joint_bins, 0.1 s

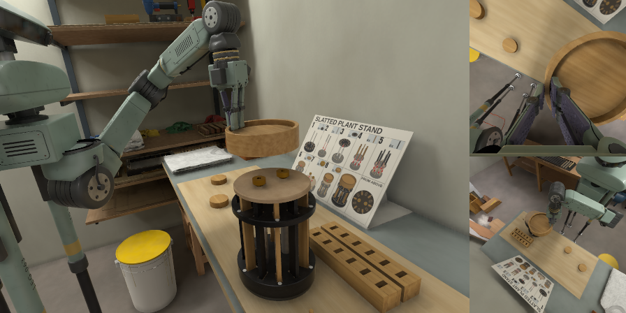R joints -55 123 60 96 52 110 -92, 625 -41 1143, 2 -2 -100, 58 -81 3, 10. Torso joints 612. Base. Camera 447 -702 1272, 24 92 -31, 96 -28 -9

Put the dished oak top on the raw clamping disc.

139 126 127 131 129 127 114 1 128 128 128 128
